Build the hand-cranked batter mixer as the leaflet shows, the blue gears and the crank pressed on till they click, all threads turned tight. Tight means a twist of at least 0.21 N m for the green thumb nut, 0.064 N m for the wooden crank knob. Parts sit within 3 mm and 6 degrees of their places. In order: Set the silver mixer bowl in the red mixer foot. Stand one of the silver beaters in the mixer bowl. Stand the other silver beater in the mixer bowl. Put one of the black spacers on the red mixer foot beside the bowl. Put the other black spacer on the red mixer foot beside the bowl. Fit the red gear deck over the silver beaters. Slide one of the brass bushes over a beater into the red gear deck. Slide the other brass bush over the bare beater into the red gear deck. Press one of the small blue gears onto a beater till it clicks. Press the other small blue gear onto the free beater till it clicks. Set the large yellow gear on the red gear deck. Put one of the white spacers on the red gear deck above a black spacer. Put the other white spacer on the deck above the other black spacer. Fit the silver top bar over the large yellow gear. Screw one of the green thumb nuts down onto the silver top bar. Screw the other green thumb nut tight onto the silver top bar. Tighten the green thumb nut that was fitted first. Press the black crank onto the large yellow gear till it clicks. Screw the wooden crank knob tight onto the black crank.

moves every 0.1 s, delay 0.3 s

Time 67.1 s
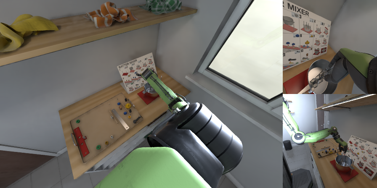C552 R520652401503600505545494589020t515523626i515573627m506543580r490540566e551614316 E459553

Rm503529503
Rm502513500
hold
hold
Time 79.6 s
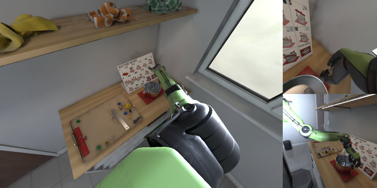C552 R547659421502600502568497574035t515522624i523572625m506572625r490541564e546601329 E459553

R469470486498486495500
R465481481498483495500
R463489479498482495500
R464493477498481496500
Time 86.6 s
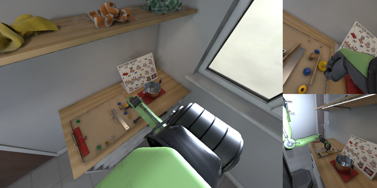C552 R477674356499600501459498591010t515533624i524558626m506558625r490542556e539633280 E459553

R521461530500517499500
R522462530500518499500
R523466528500518499500
R523469527500518499500
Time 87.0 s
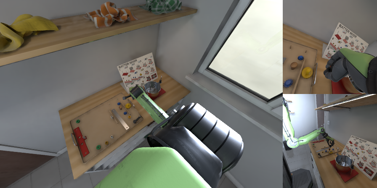C552 R484657367500600503477497597010t516533624i525558626m506558625r490544556e542629291 E459553

R524472525500518499500
R523474524500518500500
R522478521500518501500
R521482519500517501500
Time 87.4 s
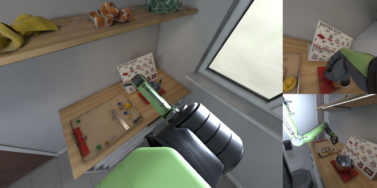C552 R493643378502600502503498600010t516533624i525558626m506558625r490544556e543623304 E459553

R519487515500515501500
R517492512499514501500
R513497508499511501500
R510502505499509501500
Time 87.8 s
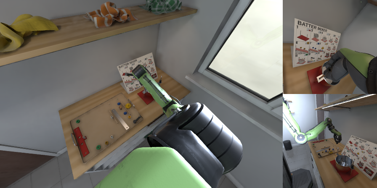C552 R501635386501600502528498596010t516533624i525558626m506558625r490544556e544617314 E459553

R506508502
R503511501500501500500
R500509499
hold
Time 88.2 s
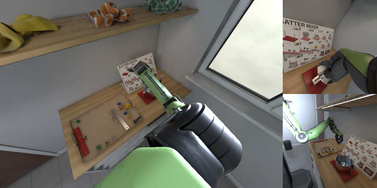C552 R506635389500600500542500591010t516533624i525558626m506558625r490544556e544615317 E459553

hold
R500500500
hold
hold
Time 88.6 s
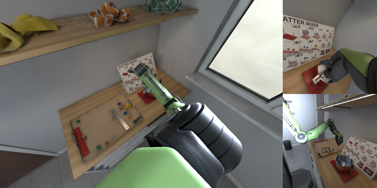C552 R506637389499600500541500591010t516533624i525558626m506558625r490544556e545615316 E459553

hold
R500500500
hold
Rt501516495i497489496
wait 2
R500504500501499500500
R500509499503498501500
R500513498503497501500
R500512498502497501500
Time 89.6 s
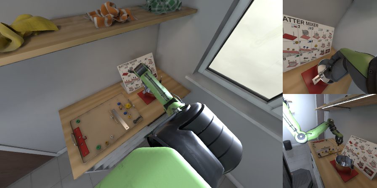C552 R506638389500600500541500591010t515533624i524558626m506558625r490544556e545615316 E459553

R499510499
R499508500500498500500
R499505500500499500500
hold
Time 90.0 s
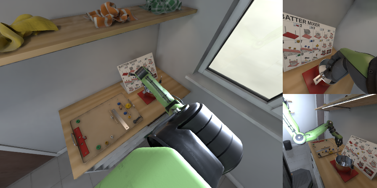C552 R506642389498600503538498592010t515533624i524558626m506558625r490544556e547617313 E459553

hold
hold
R500512500500497500500
R500525500500495500500
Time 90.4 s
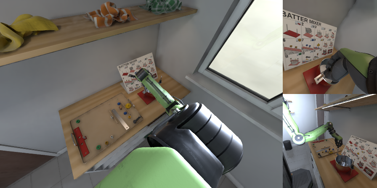C552 R506644389498600503537498593010t515533624i524558626m506558625r490544556e548617312 E459553

R500534499500493500500
R500535500500492500500
R500532500500493500500
R500527500500494500500
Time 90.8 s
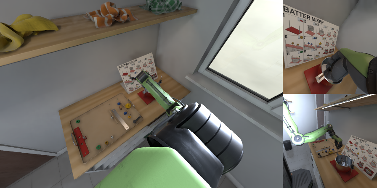C552 R506651389498600503533498595010t515533624i524558626m506558625r490544556e549618311 E459553

R499521499500495500500
R500515499
R500508500500498501500
hold
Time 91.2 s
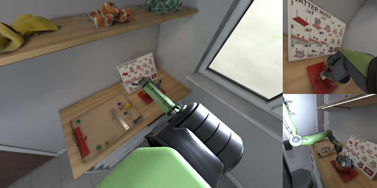C552 R506663389498600503523498597010t515533624i524558626m506558625r490544556e549621306 E459553

hold
R500501500500500500500
Rt501513496i498492497m500495498
Rt500504499i499497499m500498499
